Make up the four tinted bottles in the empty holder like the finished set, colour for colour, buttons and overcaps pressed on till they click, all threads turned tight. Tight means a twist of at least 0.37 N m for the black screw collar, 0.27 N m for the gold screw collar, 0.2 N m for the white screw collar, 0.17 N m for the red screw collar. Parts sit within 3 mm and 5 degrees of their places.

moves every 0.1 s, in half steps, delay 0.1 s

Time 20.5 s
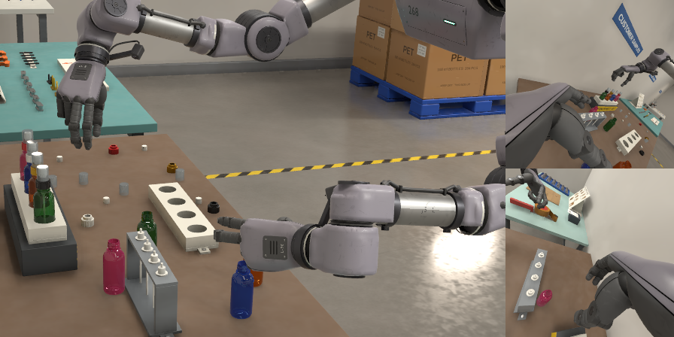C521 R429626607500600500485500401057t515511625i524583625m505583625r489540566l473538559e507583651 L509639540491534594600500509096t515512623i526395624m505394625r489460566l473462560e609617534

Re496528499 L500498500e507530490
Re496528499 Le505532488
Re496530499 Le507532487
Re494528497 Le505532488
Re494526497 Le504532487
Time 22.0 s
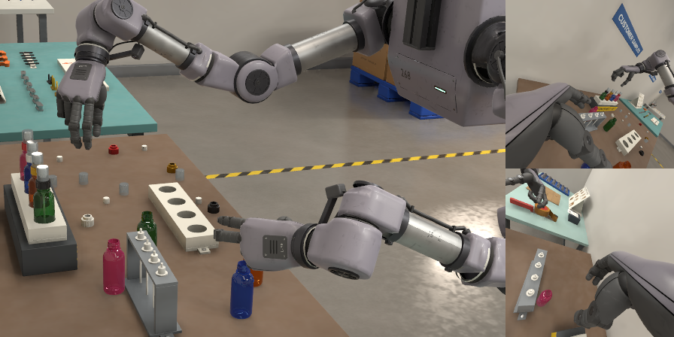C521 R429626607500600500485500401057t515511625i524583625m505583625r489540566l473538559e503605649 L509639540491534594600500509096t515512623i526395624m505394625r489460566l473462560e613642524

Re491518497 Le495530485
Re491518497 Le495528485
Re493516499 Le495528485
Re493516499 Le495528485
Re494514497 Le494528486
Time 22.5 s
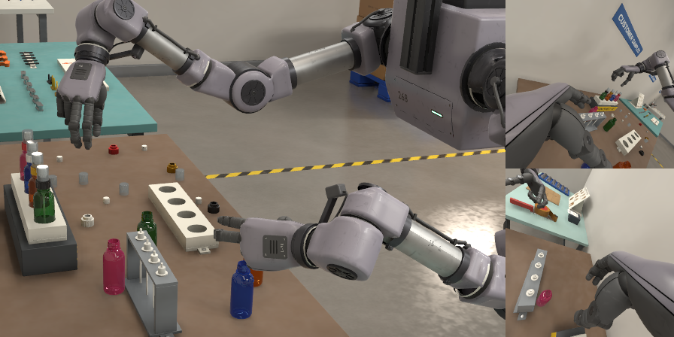C521 R429626607500600500485500401057t515511625i524583625m505583625r489540566l473538559e501610648 L509638540491534594600500509096t515512623i526395624m505394625r489460566l473462560e612650519

Re494514497 Le494526486
Re494512497 Le492526488
Re494512497 Le492526488
Re496510499 Le492526488
Re496510499 Le491526489
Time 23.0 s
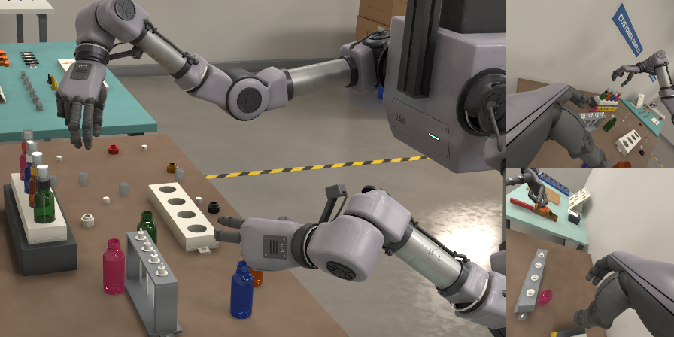C521 R429626607500600500485500401057t515511625i524583625m505583625r489540566l473538559e499613648 L509639540491534594600500509096t515512623i526395624m505394625r489460566l473462560e610658515

Re496508499 L500502500e493522490
Re497506500 Le493518493
R500502500e499504499 Le494514495
Re499506499 Le494514495
Re499504499 Le494512495
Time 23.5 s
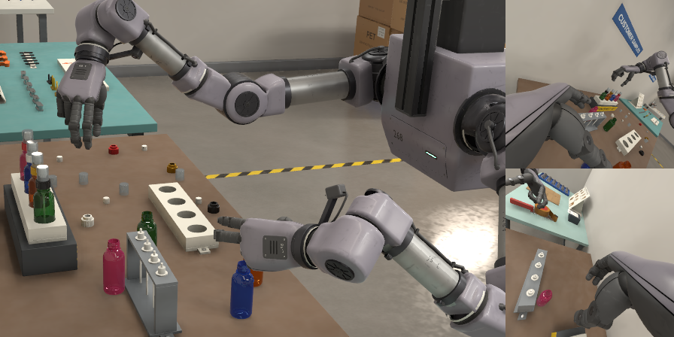C521 R429626607500600500485500401057t515511625i524583625m505583625r489540566l473538559e498615648 L509639540491534594600500509096t515512623i526395624m505394625r489460566l473462560e608663513

hold
Re500502500 Le496508499
hold
Re500504500 L500502500e497508497
hold
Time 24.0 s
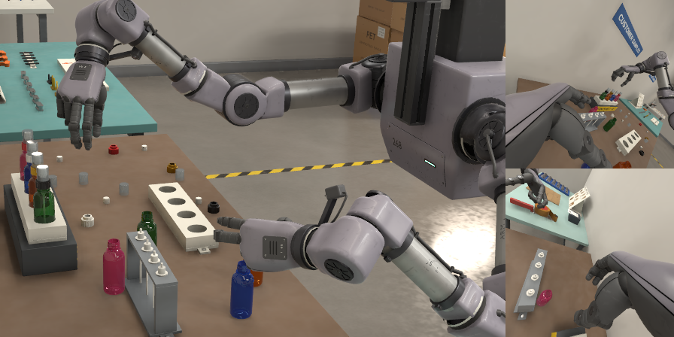C521 R429626607500600500485500401057t515511625i524583625m505583625r489540566l473538559e498616647 L509639540491534594600500509096t515512623i526395624m505394625r489460566l473462560e607666512

hold
hold
hold
R504516496500496500500
R510536493500490500500
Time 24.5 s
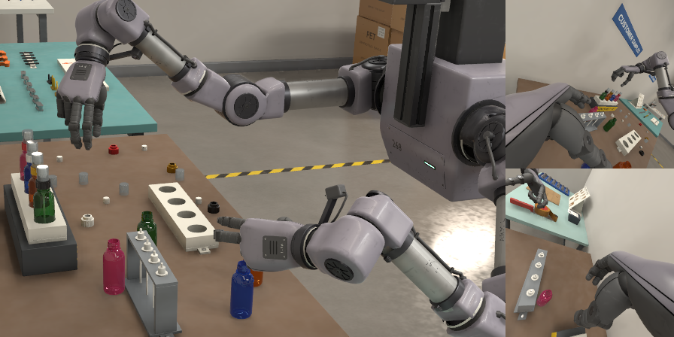C521 R429626607500600500485500401057t515511625i524583625m505583625r489540566l473538559e498616648 L509639540491534594600500509096t515512623i526395624m505394625r489460566l473462560e607666511

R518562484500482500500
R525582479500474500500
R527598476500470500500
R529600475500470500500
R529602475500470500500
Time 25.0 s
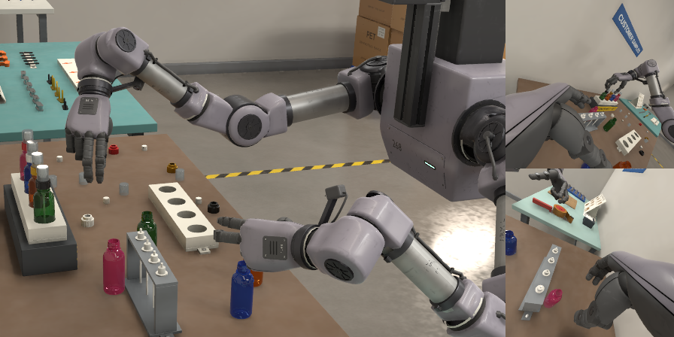C521 R434643602500600500504500400057t515511625i524583625m505583625r489540566l473538559e500628646 L509639540491534594600500509096t515512623i526395624m505394625r489460566l473462560e607666511

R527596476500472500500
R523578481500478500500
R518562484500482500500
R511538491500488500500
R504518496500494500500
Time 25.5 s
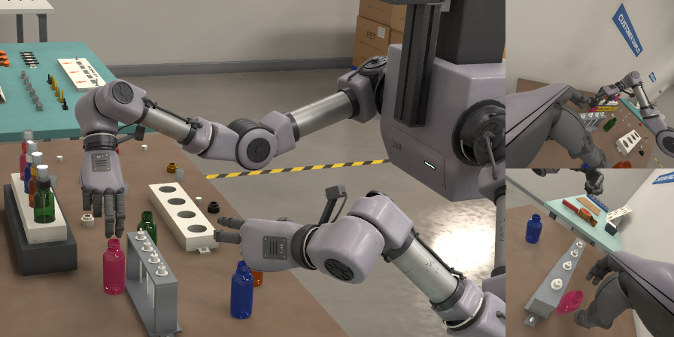C521 R441667596500600500527500404057t515511625i524583625m505583625r489540566l473538559e505638643 L509639540491534594600500509096t515512623i526395624m505394625r489460566l473462560e607666511

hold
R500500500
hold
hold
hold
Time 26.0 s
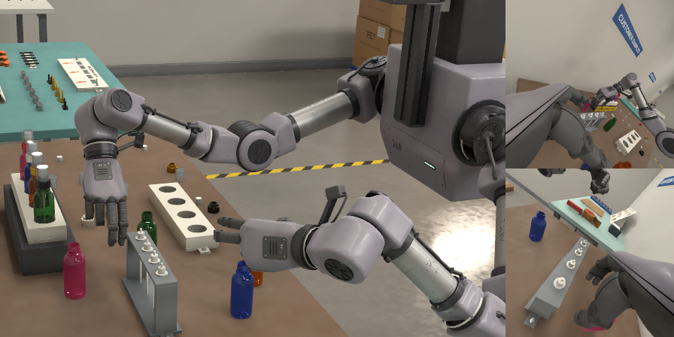C521 R442669596500600500530500405057t515511625i524583625m505583625r489540566l473538559e505639643 L509639540491534594600500509096t515512623i526395624m505394625r489460566l473462560e607666511

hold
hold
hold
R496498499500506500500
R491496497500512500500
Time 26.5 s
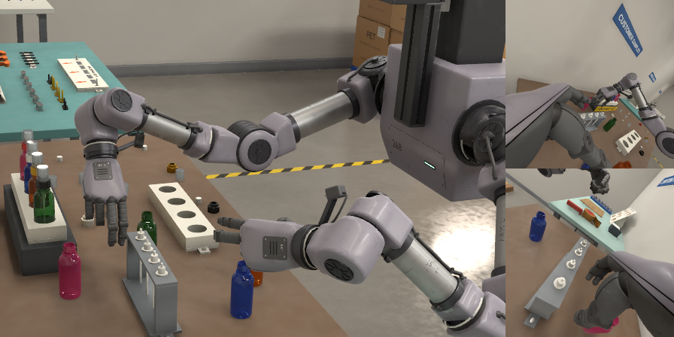C521 R442669596500600500530500405057t515511625i524583625m505583625r489540566l473538559e505639643 L509639540491534594600500509096t515512623i526395624m505394625r489460566l473462560e607666511

R483492495500522500500
R477490492500530500500
R476490491500534500500
R476492491500538500500
R474494490500538500500
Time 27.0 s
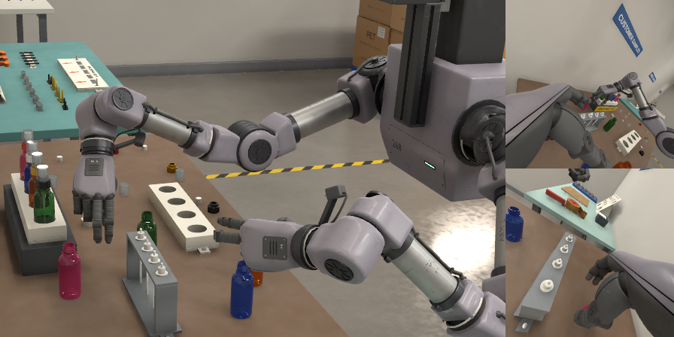C521 R437667594500600500508500400057t515511625i524583625m505583625r489540566l473538559e505639642 L509639540491534594600500509096t515512623i526395624m505394625r489460566l473462560e607666511

R474496490499538501500
R473500491499538501500
R473502491500538500500
R473504491501538501500
R474506490501536501500
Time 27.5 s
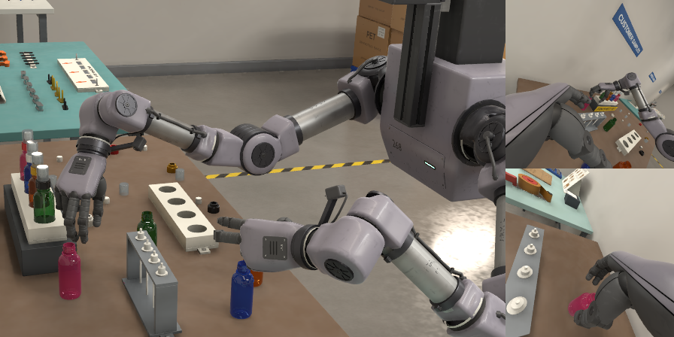C521 R430667592501600500472500404057t515511625i524583625m505583625r489540566l473538559e507640640 L509639540491534594600500509096t515512623i526395624m505394625r489460566l473462560e607666511

R474508490500536500500
R474510490500536500500
R479508494500530503500
R486508495500522503500
R493506496500512500500
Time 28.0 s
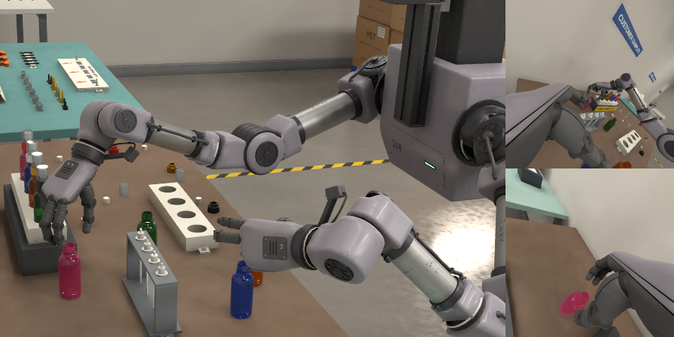C521 R423668589500600500442500419057t515511625i524583625m505583625r489540566l473538559e508639637 L509639540491534594600500509096t515512623i526395624m505394625r489460566l473462560e607666511

R496502499
hold
hold
hold
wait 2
R500508500
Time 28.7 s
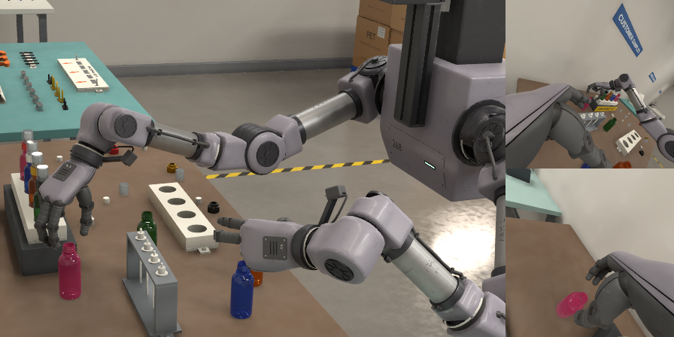C521 R422669589500600500438500422057t515511625i524583625m505583625r489540566l473538559e508638637 L509639540491534594600500509096t515512623i526395624m505394625r489460566l473462560e607666511

R500518500
R500530500
R500538500
R501542501
R501542501t500503500i500498500m500498500
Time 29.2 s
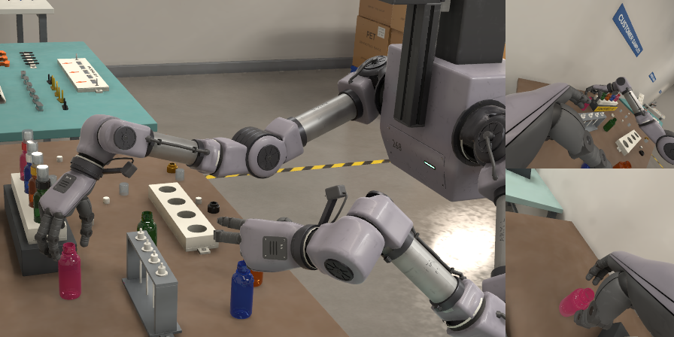C521 R422677589500600500438500422057t515511625i524583625m505583625r489540566l473538559e509641637 L509639540491534594600500509096t515512623i526395624m505394625r489460566l473462560e607666511

R500530500t500506500i499495500m500495500
R500516500m500495500
Rt500505500i500495500m500495500
Rt500504500i500495500m500495500
Rt500504500i500495500m500495500
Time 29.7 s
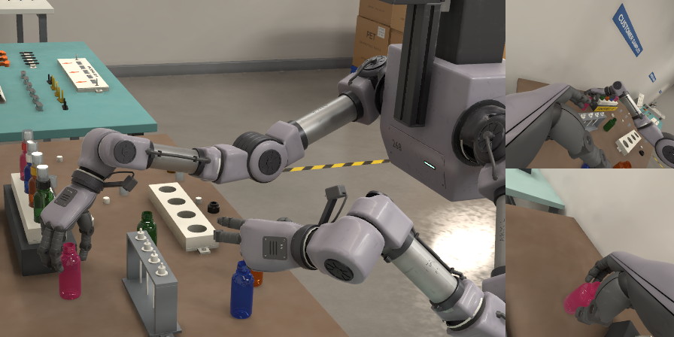C521 R422682589500600500438500422044t515517625i523577625m505577625r489540566l473538559e510643638 L509639540491534594600500509096t515512623i526395624m505394625r489460566l473462560e607666511

Rt500504500i500495500m500495500
Rt500504500i500495500m500495500
Rt499500500i500495500m500498500
Rt500503499i500499500
Rt500510498i500498499m500497498r500500498l500500499
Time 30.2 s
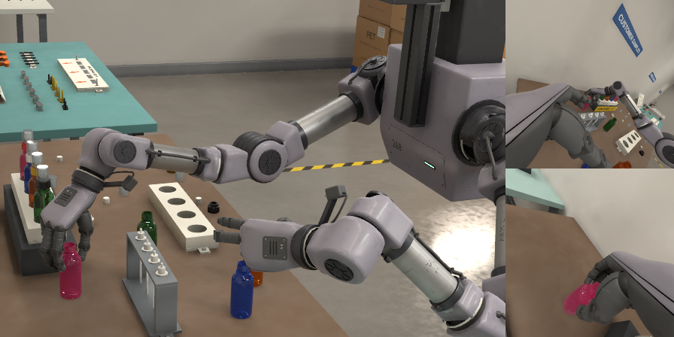C521 R422682589500600500438500422037t515519625i523571625m505571626r489540566l473538559e510643638 L509639540491534594600500509096t515512623i526395624m505394625r489460566l473462560e607666511

R500492500t501515497i500496499m500495498r500500497l500500497
R500478500t501513498m500494498r500500497
R500454500i500494499m500493498r500500497l500500497
R500430500t501512498r500500497l500500498
R499410499r500500497l500500498
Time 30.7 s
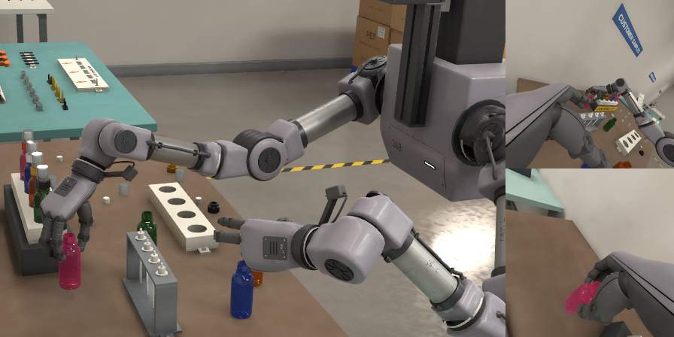C521 R422675589500600500438500422034t515522624i523571625m505572625r489540562l473538556e509642637 L509639540491534594600500509096t515512623i526395624m505394625r489460566l473462560e607666511

R499400499t501513497r500500497l500500498
R500394500i499493499r500501497l500501498
R500404500m500492498r500501497l500501498
R500424500l500501498
R500456500t502514497r500501498
